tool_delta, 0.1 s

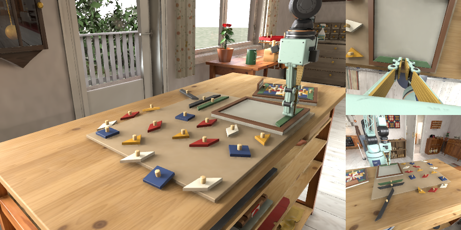R 406 310 886, 0 100 0, 68 0 74, 11. Camera 1198, -1 35 94, 100 2 0

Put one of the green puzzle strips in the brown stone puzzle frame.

R498500501500500500489
